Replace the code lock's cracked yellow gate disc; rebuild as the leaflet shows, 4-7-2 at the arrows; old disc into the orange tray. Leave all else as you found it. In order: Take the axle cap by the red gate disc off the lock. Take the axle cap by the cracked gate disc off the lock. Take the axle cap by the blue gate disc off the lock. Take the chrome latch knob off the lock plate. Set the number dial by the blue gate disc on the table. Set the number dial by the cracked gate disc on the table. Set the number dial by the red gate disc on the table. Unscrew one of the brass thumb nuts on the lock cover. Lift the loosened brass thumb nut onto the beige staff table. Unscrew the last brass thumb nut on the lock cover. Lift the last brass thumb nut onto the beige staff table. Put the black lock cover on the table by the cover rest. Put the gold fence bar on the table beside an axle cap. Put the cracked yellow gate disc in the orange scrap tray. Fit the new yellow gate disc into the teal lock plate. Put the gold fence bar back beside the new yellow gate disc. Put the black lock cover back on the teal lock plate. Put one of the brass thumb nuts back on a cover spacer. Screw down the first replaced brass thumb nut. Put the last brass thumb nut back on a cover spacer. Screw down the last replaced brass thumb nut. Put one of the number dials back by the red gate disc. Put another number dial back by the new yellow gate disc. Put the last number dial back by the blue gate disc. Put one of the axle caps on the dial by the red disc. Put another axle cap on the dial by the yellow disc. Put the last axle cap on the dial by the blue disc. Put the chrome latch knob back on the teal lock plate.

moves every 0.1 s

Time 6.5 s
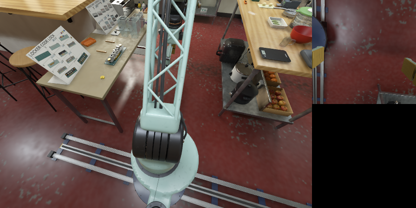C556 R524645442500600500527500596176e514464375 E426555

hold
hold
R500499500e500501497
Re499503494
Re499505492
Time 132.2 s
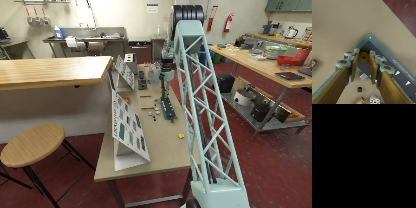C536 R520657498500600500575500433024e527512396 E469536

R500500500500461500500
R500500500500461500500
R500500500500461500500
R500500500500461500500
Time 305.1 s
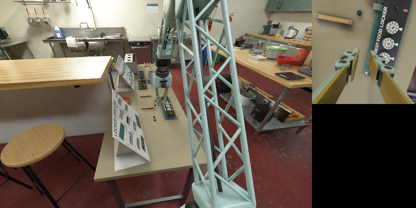C536 R509646447500600502598499518026e522479365 E469536

R473504452
R475509455498502501500
R479521464498502501500
R486530475497502501500
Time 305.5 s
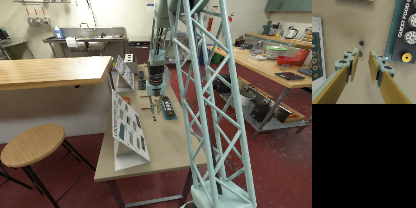C536 R498653430501600502599499515026e515474357 E469536

R493531488
R498522496498501501500
R500511500
R500503500
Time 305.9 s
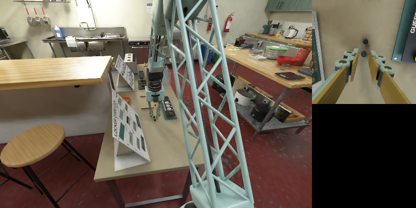C536 R497661428500600500599500514026e513479363 E469536

hold
hold
R500507500
R500513501
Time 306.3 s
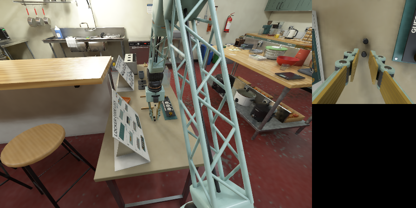C536 R497663428500600500599500514026e513480364 E469536

R500513501
R500507500
R500503500
R500501500
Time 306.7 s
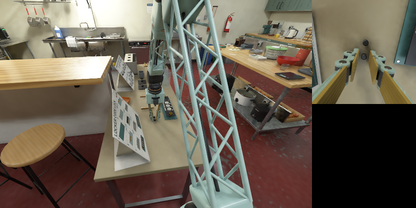C536 R497666428500600500599500514026e512482366 E469536

hold
R500500500501500500474
R500500500
hold
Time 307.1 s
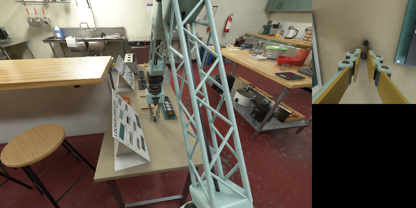C536 R497665428500600501599500514014e512482366 E469536

hold
hold
hold
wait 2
R500492500
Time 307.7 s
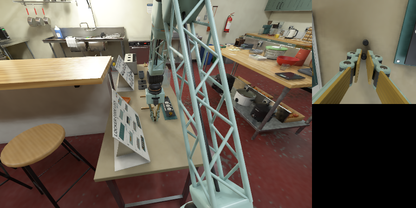C536 R497665428500600500599500514013e512481366 E469536

R501483501
R505473504
R512469509
R523473518
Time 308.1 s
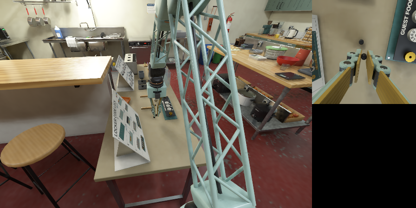C536 R501653431500600501599500514013e516476360 E469536

R532483526
R537493531
R539498530
R536502528
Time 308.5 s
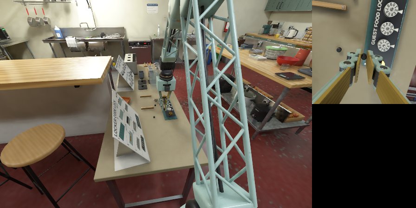C536 R517650443498600499599502514013e525478364 E469536

R531502524
R523503518
R515504512
R507503506
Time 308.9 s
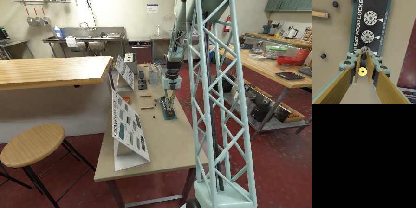C536 R526651450499600499599501514013e531481368 E469536

hold
R500500500
hold
hold
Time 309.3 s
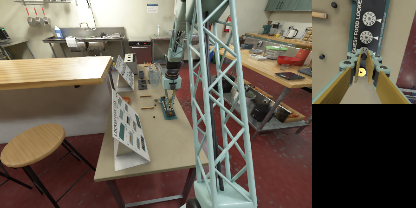C536 R526651450500600501599500514013e531481368 E469536

R500502501
R500505501
R500507500
R500508500
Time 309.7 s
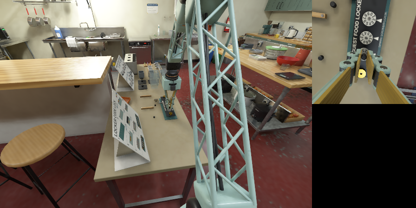C536 R526653451500600500599500514013e531482370 E469536

R500505500
R500503500
R500503499
R500505500
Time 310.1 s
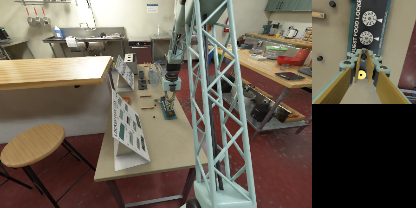C536 R526654451500600501599500514013e531483370 E469536

R500504500
hold
hold
R500501500
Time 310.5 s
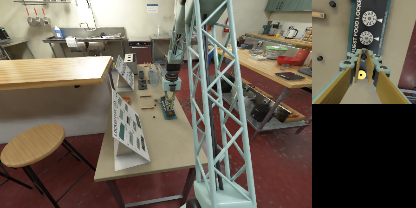C536 R526654451500600501599500514013e531483371 E469536

R500498500
R500497500
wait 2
R500497500500500500513
hold
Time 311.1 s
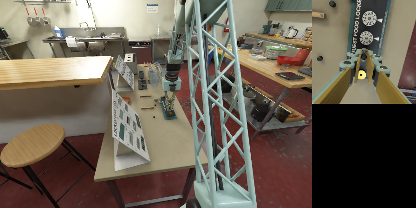C536 R526654451500600500599500514013e531483370 E469536

hold
hold
hold
hold
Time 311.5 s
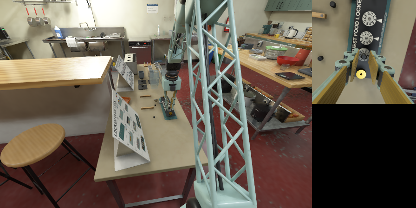C536 R526654451500600500599500514026e531483370 E469536

hold
hold
R500491500
R498483499
R486482493
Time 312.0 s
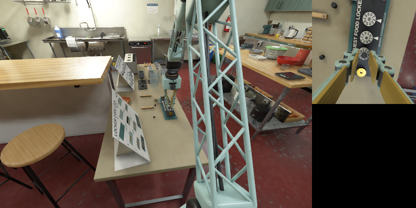C536 R526650451500600500599500514026e531481368 E469536

R471489487
R461495481
R457499479
R456505480
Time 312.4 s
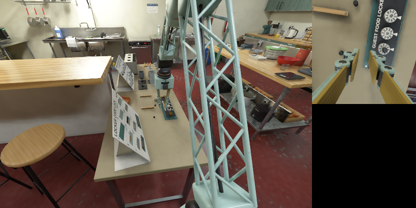C536 R510647443500600501599499514026e522477362 E469536

R459512480
R470523485
R481529490
R491527496
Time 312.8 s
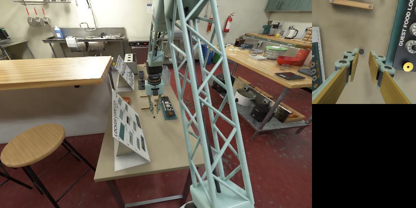C536 R497656437501600501599499514026e513480363 E469536

R497519499
R500510500
hold
hold
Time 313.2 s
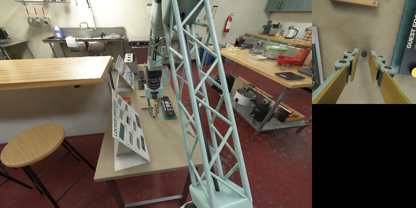C536 R496661437500600500599500514026e512482367 E469536

hold
R501507500
R501513500
R500513501
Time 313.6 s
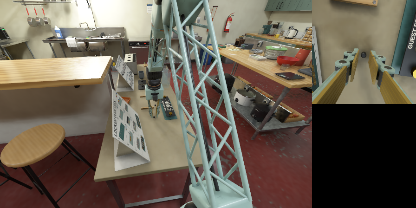C536 R496664436500600500599500514026e512484368 E469536

R500507500
hold
hold
hold
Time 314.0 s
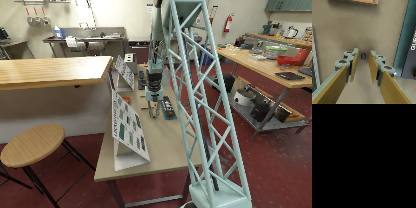C536 R496665437500600500599500514026e512485370 E469536

R500500500500500500474
hold
hold
hold
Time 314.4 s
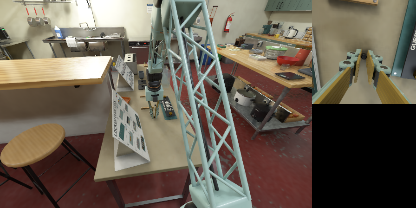C536 R496665436500600500599500514014e512485370 E469536

hold
hold
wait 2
R500492500
R501482501
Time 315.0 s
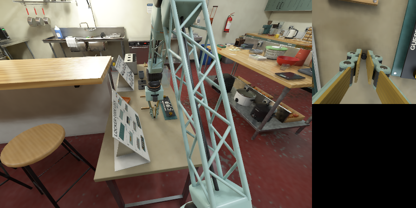C536 R496664436500600500599500514013e512484369 E469536

R505472505
R512469511
R523473520
R532483528
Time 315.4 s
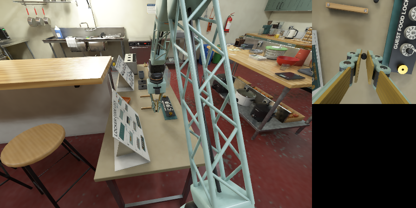C536 R502652442500600501599500514013e517479364 E469536

R537494533
R538499534
R536502532
R531502528
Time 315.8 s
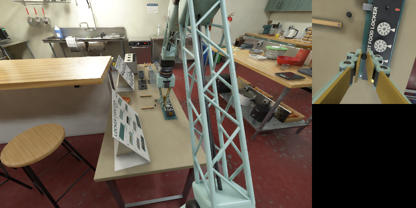C536 R516650454499600499599502514013e527484371 E469536

R523503521
R515504514
R508503506
hold
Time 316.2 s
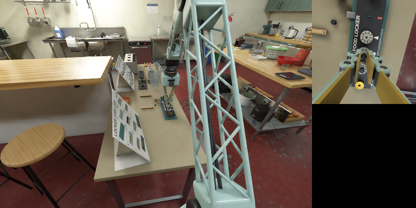C536 R525651462499600500599501514013e531487375 E469536

hold
hold
R499503500
R499505500
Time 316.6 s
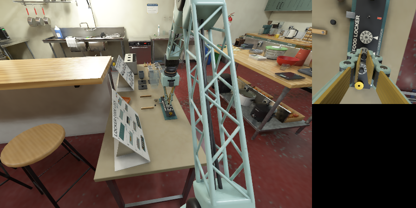C536 R525651462500600500599500514013e530487375 E469536

R499507501
R500507500
R500505500
R500503500
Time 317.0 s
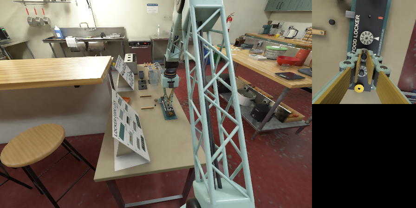C536 R525654462500600500599500514013e530488376 E469536

R500503500
R500505500
hold
hold
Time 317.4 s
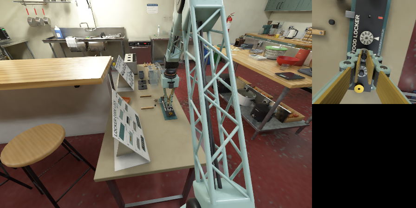C536 R525654462500600501599500514013e530488376 E469536

hold
R500501500
R500498500
hold
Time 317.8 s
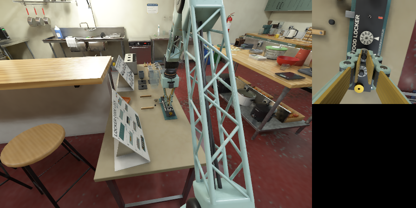C536 R525654462500600500599500514013e530488376 E469536

R500497500
hold
hold
R500497500500500500513
hold
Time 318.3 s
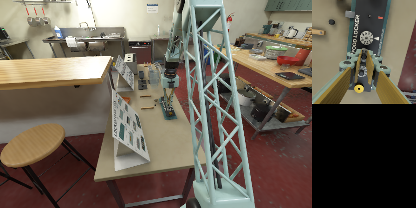C536 R525654462500600500599500514015e530488376 E469536

hold
hold
hold
hold
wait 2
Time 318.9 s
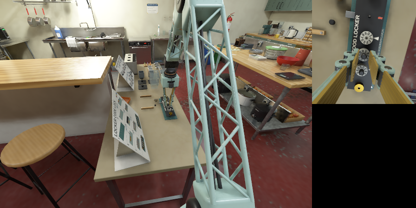C536 R525654462500600500599500514026e530488376 E469536

R499493500
R497486502
R487484507
R476488513
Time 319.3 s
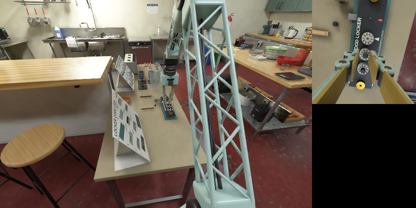C536 R522649463500600501599500514026e529486374 E469536

R466493518
R460498520
R459508521
R463516519
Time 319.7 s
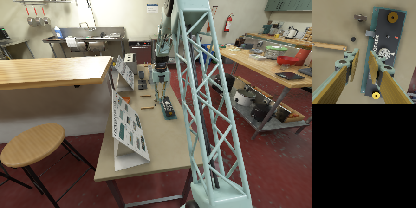C536 R506648471501600499599499514026e520492379 E469536

R474524515
R484528508
R493525504
R498519501
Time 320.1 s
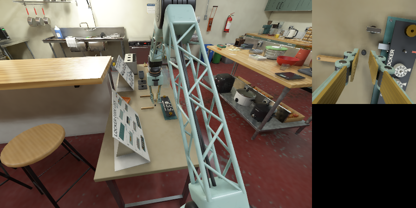C536 R498659476501600499599499514026e514500386 E469536

hold
R500503499
R500500500
hold
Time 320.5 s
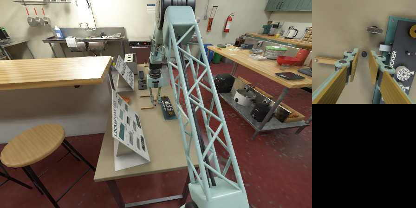C536 R498661476500600500599500514026e514501386 E469536

R500501500
R500507500
R500513500
R500512500
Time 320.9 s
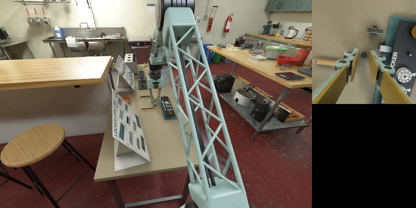C536 R498664476500600500599500514026e514502387 E469536

R500506500
R500502500
hold
R500500500
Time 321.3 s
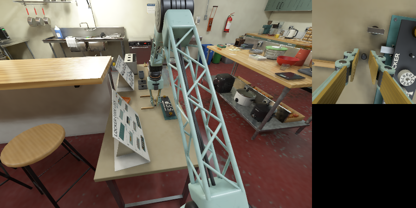C536 R498666476500600500599500514026e514503388 E469536

R500499500500500500474
hold
hold
hold
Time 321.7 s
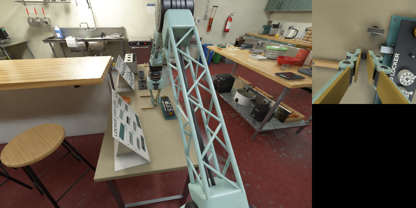C536 R498665476500600500599500514015e514503388 E469536

hold
hold
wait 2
R500492500
R501482500
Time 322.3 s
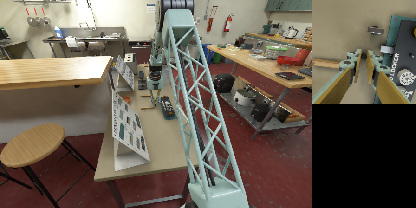C536 R498664476500600500599500514013e514503387 E469536

R505473499
R511472499
R525475497
R538480496
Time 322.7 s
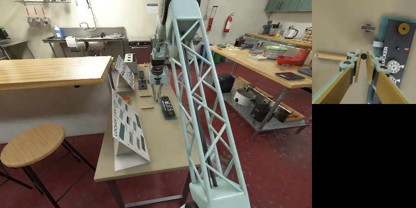C536 R504653475500600501599500514013e518496382 E469536

R544490496
R541498496
R531503497
R521503498
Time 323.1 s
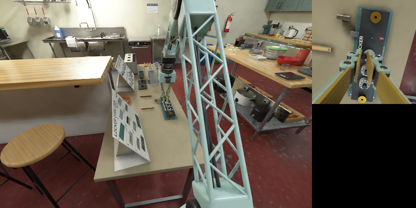C536 R520650473498600500599502514013e528493380 E469536

R510502499
hold
hold
hold
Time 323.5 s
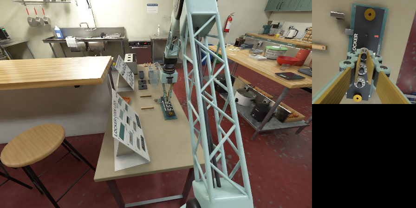C536 R523651473500600500599500514013e529493381 E469536

hold
R500502500
R501504499
R501507499
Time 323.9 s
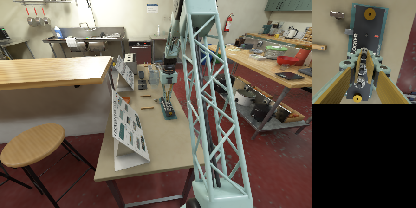C536 R523652473500600500599500514013e529493381 E469536

R500508500
R500506501
R500503500
R500503500
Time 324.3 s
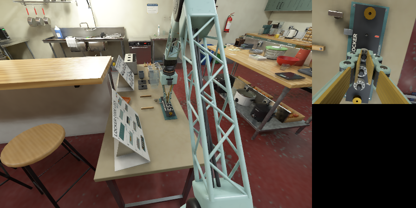C536 R523654473500600500599500514013e529494382 E469536

R500505500
hold
hold
R500501500
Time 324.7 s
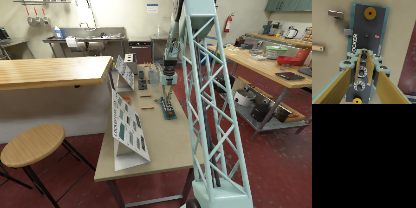C536 R523654473500600500599500514013e529494382 E469536

R500498500
R500497500
hold
hold
R500497500500500500513
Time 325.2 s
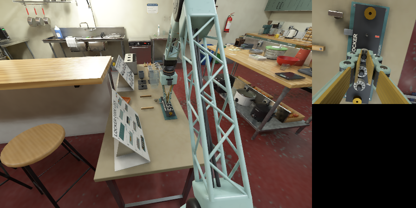C536 R523654473500600500599500514013e529494382 E469536

hold
hold
hold
hold
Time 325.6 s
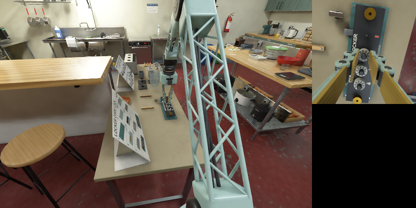C536 R523653473500600500599500514026e529494382 E469536

hold
R500492500500500500522
R496485503
R484485513
